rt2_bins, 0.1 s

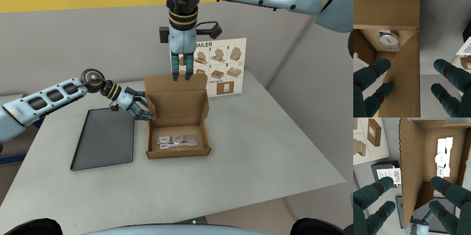R 506 -11 1193, 21 1 -98, -98 -7 -21, 45, tips 19 -31 131, 19 31 131, -19 31 131, -19 -31 131. L 509 117 999, 2 -75 -67, 100 6 -4, 53, tips 19 35 131, 19 -35 131, -19 -35 131, -19 34 131. Base. Head 0 52. Camera 129 2 1435, 61 0 -79, 0 -100 0

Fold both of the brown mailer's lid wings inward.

0 128 128 128 128 128 128 151 128 128 128 128 128 128 128 128 128 128 128 128 129 126 128 128 128 128 155 128 128 128 128 128 128 128 128 128 128 128 128 128 128 128 128 128
